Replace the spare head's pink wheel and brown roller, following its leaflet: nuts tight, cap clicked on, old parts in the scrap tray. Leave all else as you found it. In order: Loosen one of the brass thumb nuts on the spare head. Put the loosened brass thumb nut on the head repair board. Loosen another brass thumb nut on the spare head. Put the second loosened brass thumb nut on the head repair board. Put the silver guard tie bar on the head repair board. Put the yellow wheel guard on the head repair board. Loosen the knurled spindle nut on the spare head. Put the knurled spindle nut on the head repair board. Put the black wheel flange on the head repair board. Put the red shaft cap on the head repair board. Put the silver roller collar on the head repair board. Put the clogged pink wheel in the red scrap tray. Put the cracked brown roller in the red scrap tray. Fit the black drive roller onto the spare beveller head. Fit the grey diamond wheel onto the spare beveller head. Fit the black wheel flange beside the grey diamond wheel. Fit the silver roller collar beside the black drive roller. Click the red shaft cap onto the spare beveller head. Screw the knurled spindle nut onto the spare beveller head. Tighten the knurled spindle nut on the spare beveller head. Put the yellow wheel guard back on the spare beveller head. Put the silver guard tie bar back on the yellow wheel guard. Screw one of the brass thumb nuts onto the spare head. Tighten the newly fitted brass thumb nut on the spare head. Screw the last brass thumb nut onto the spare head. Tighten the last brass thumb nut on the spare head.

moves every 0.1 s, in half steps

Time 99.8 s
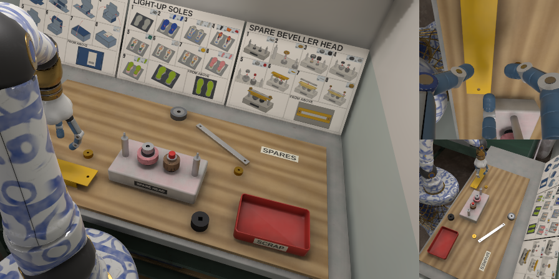C542 R426649399500600501571500570044t500470647i526515647m474515647e448549329

R559460506498600499500t500504499i493496498m507496498
R561466505498600499500t500503500i498499500m502499500
R564472505498600499500t500505499i494497498m506497498
R567476505500600500500t500501500i501501500m499501500
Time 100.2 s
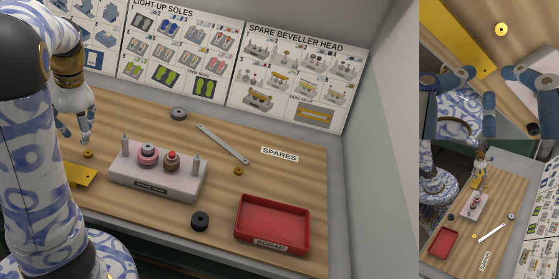C542 R439641400500600500600500505036t500473646i522513646m478513646e454548326

R567480505500600500500
R569482506498600499500t500499500i503501501m497501501
R569488506498600499500
R569492506498598499500
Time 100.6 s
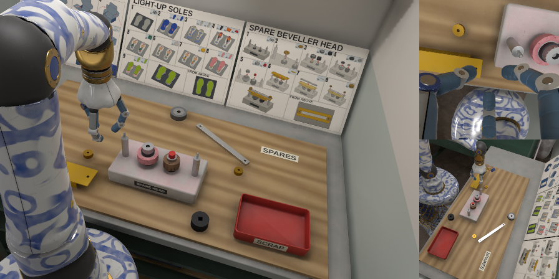C542 R454637402499600500577500437037t500474646i523513646m477513646e456548324

R571494506498598499500
R571496506500596497500
R571498506501582498500
R570502505501562498500
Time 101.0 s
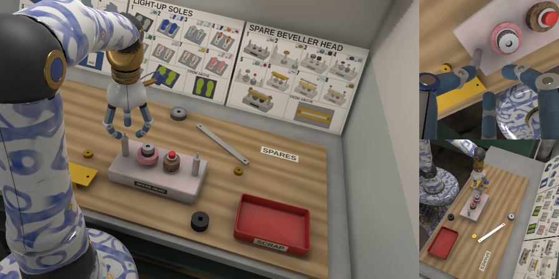C542 R469636403500600500520500402038t500473646i524513646m477513646e457548326

R560506504498540499500
R544510504498520499500
R526508504501508498500
hold
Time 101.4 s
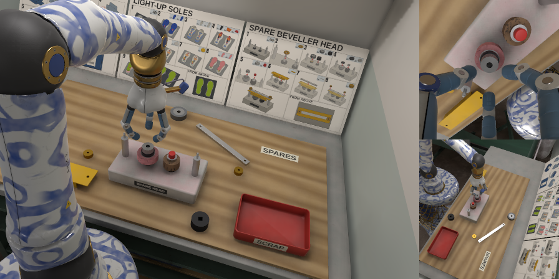C542 R478638404500600500501500400038t500473646i524513646m477513646e457549330

hold
hold
hold
R500502500
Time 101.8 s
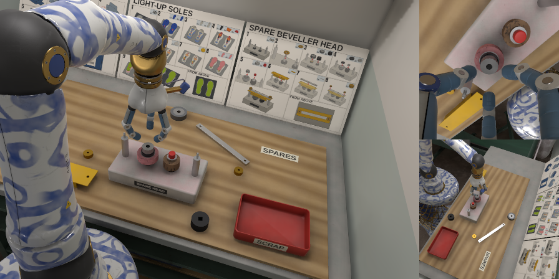C542 R479638404500600500500500400038t500473646i524513646m477513646e457549330

R500512500e489502509
R498524499499500502500
R498534499
R501538498
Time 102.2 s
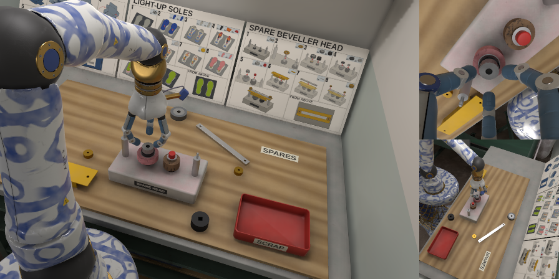C542 R479644404500600500501500400038t500473646i524513646m477513646e455549332

R501534498
R498526499
R498520499
R500518500
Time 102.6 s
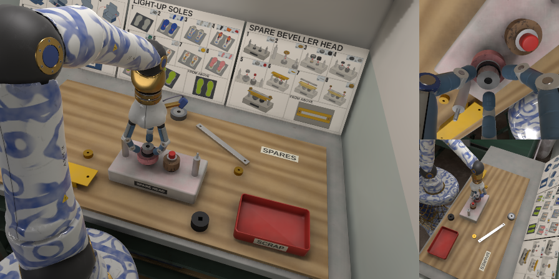C542 R479649403499600500501500400038t500473646i524513646m477513646e453550335

hold
hold
hold
R500500500t500504500i496498500m504498500
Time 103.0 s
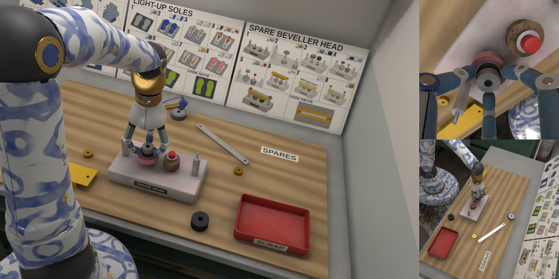C542 R479650403499600500501500400038t500473646i524513646m477513646e453550336

hold
Rt500504500i496498500m504498500
Rt500504500i496498500m504498500
Rt500503499i495497498m505497498
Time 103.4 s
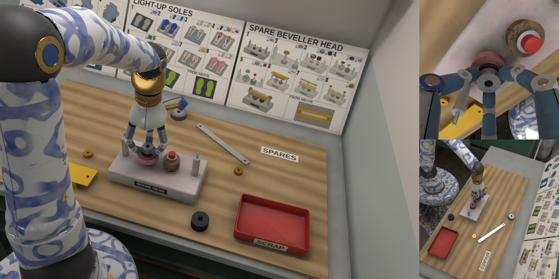C542 R479650404499600500501500400027t500478646i519511647m481511647e453550336

Rt500515493i481489489m519489489
Rt500526485i469482477m531482477
Rt500529482i466481472m534480472
Rt500527484i468482475m532482475
Rt500524486i470483478m530483478
Ri470482478
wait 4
R501494498
hold
Rt500526484i469481475m532482475
Rt500530481i465479470m535480470
Rt500533478i462477465m538478465
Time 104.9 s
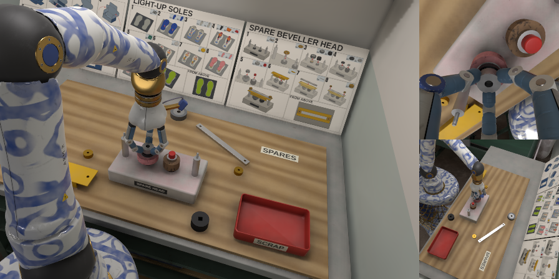C542 R479650403499600500501500400022t500481645i516509645m484509645e453550336

R500494500500498500500t500534476i461477462m539477462
R500494500500486500500
R500494500500474500500m539478463
R500494500501468498500
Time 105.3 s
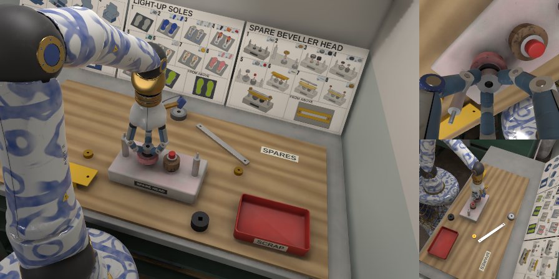C542 R479651404500600499510499401021t500481644i515511645m482507645e453550336

R500494500501466498500t500533477i463474463m541481463
R498494499500466500500
R498494499500466500500m544485462
R498494499500466500500i467471464
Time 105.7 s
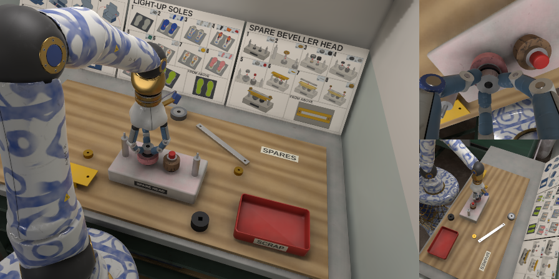C542 R479650404500600500536500407021t500481644i511514644m481504645e454550336

R498494499500466500500
R498494499500466500500i470468464m545486462
R498494499500464500500
R498494499500464500500i471466465m545487463
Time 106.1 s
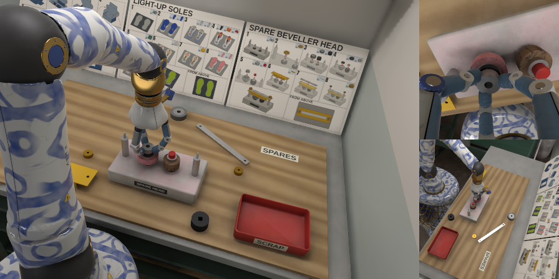C542 R479650404500600500555500416021t500481644i510514644m481505645e454550336

R498494499500464500500
R498494499500464500500
R498494499500466500500t499533478i470466464m544486464
R499496502500466500500t499533478m539482465
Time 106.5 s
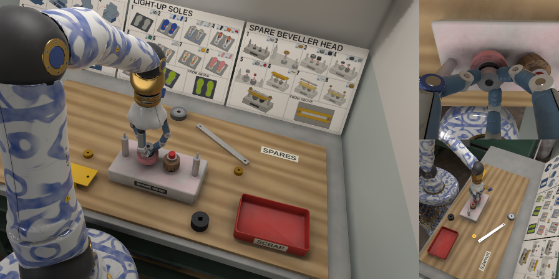C542 R479650403500600499576499435021t500481645i519507645m495515642e455550335

R500496503500468500500t499526485i468479474m525481478
R503496505500480500500t500509496i485494494m505492496
R502496507t500499500i496502500m492499503
Rt500499500i497502500m493500502
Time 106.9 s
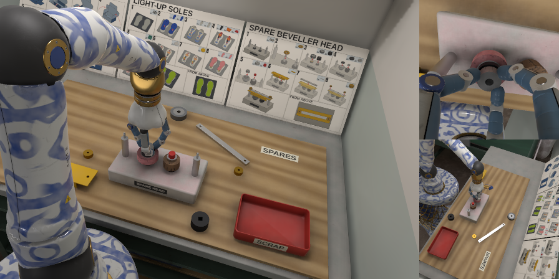C542 R479650403500600499584499445025t500479645i519509646m493517643e455550335

Rt500499499i499503499m495500501
Rt500498499i500502499m496499500
Ri501502499m496498500
Rt500498500m496498500
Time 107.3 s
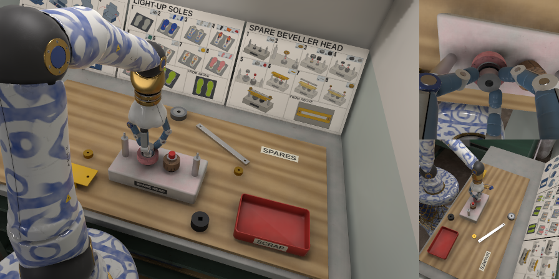C542 R479650404500600499583499445028t500477644i519511645m488517644e455550335

R500500500500508500500t500500501i501501500m496497500
R500500500500544500500t500501500m496497500
R500500500500584500500t500498502i500500501m494495503
R500498500500604500500t500501501i498499501m493497502
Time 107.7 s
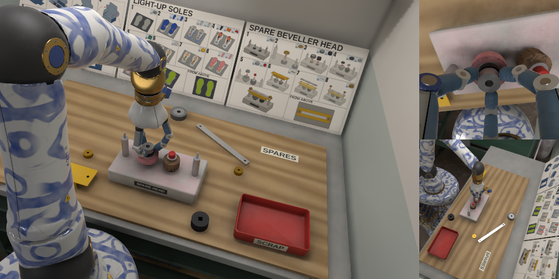C542 R479650404500600499555500416031t500476646i520512646m481513646e455550335

R500498500500600500500t500502502m495499502
R500500500500564500500t500504501i498498501
R501500498500524500500t500506498i492495497m509495497
Rt500520489i474485483m528484484
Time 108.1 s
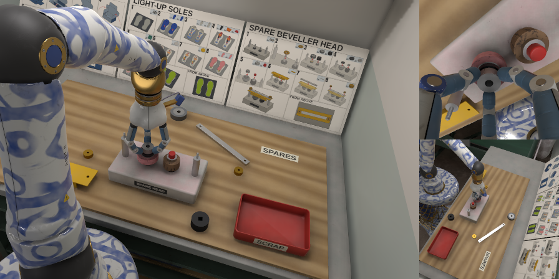C542 R479650404500600500519500402025t500479646i517510646m482510645e454550336

R500500500500500500500t500524486i470483479m531482480
R500500500500498500500t500519490i477487485m522488487
R500498500500482500500t500516492i478488487m520490489
R500498500500462500500t500515493i479488488m518490490
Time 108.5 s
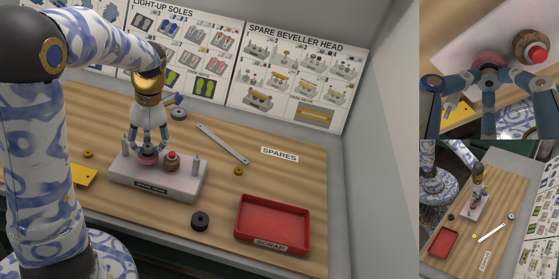C542 R479650404500600499528500404022t500481645i516510646m483509645e454550336

R500498500500430500500t500514493i480488488m518491490
R500498500500402500500i481488489m518491491
R500498500500386500500i481487488m519491490
R500498500502380501500t500516492i479486486m521490488
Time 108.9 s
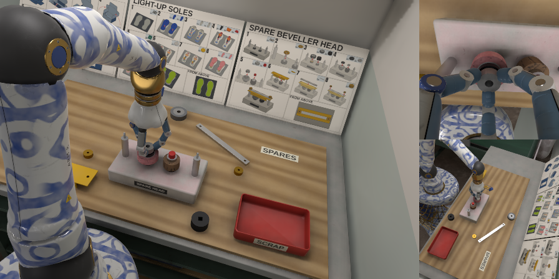C542 R479650404500600499577499437023t500480645i516510646m483509645e455550335

R500498500502380501500t500518491i476485484m523489486
R500498500503380500500t500519490i476484483m524488485
R498498499500380500500m523488486
R498498499500378500500t500518491i476485484
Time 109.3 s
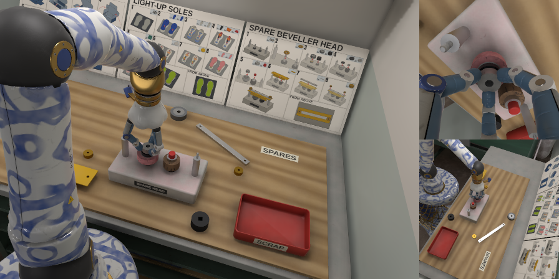C542 R479650404501600500595500530022t500481645i517509646m483509645e457550334

R500498500500380500500
R498498499500380500500
R498498499500380500500
R498498499500378500500t500517491i477484484m523489486
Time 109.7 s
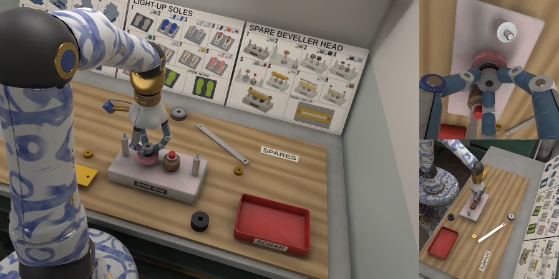C542 R479650404501600500548499588022t500481645i516510646m483509645e458550334

R498498499500378500500
R498498499499378502500
R498498499499380502500
R498498499500380500500
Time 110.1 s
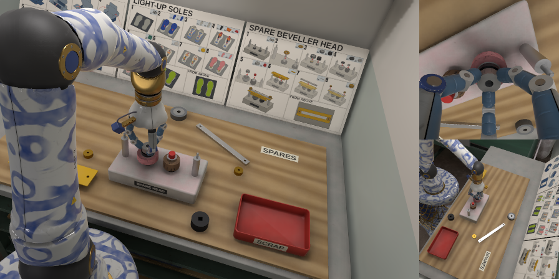C542 R479650404500600500452500588022t500480645i516509646m483509645e459550334

R498498499500380500500
R500498497500380500500
R500498497500380500500
R500498497500378500500
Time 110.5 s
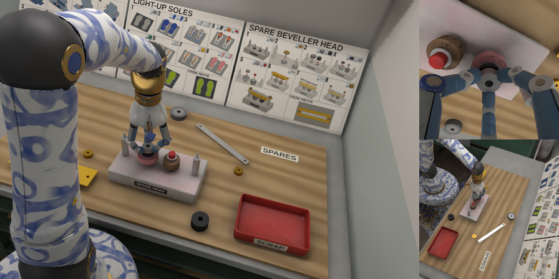C542 R479650404499600500402499519022t500480645i516509646m483509645e460550333

R500498497500378500500
R500498497500380500500
R500498497500382500500t500518491i477483484m524489486
R501498498501390498500t500514494i482487489m519491490
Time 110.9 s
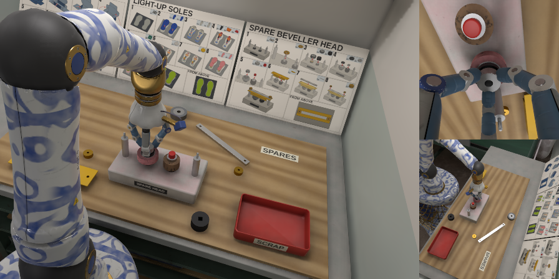C542 R479650404499600500416499446022t500480646i517509646m483509645e460550333

R501498498501416498500t500505498i493496497m507497497
R501498498500446500500t500499500i500501500m499500500
R501498498500488500500t500499500i501501500m499501500
R500498500500528500500t500499500i502501500m499501500
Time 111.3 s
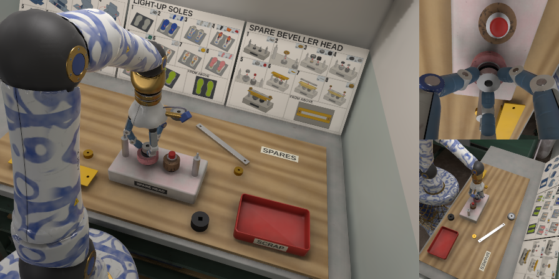C542 R479650404500600500442500419027t500478646i518510646m481509646e461550333

R500500500500570500500t500498500m499501500e490500502
R500500500500600500500t500497499i502501499m498502499
R500500500500614500500
R501500498500618500500t500499500m499501500
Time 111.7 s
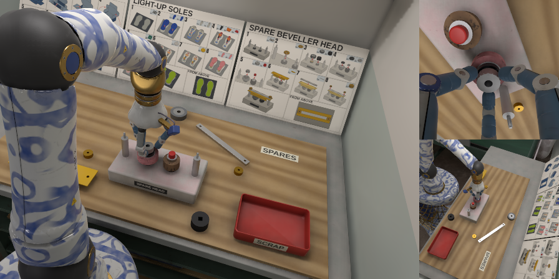C542 R479650403500600500403500477032t500475645i520511645m480511645e459550333

R500500500499620502500i503502501m499501501
R500498500499622502500t500500501m499501501
R500500500500620500500t500499501m498501501
R500500500500620500500m498501501
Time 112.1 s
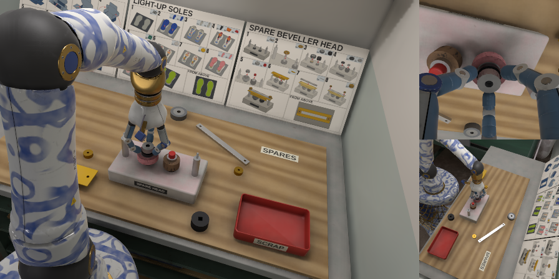C542 R479650404500600501420499560035t500474647i522513646m478512646e459550333

R500500500500622500500t500499500i501501500
R500500500499622502500t500499500
R500500500499620502500m499501500
R500498500500620500500
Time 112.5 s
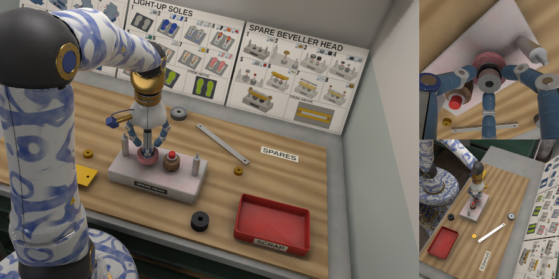C542 R479650404500600500496500600037t500473647i523513646m477513646e458550334

R500498500500620500500
R500500500500620500500
R500500500500620500500
R500500500500620500500
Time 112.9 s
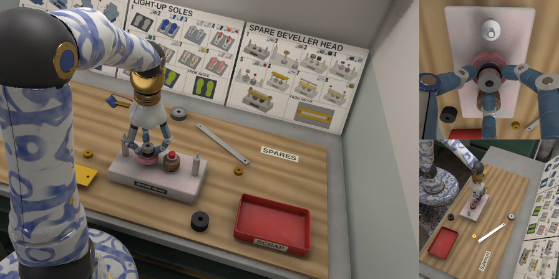C542 R479649404501600500574499567038t500473647i523513646m476514646e458550334

R500500500500620500500
R500500500500622500500e488502505
R500500500500622500500
R500500500500620500500
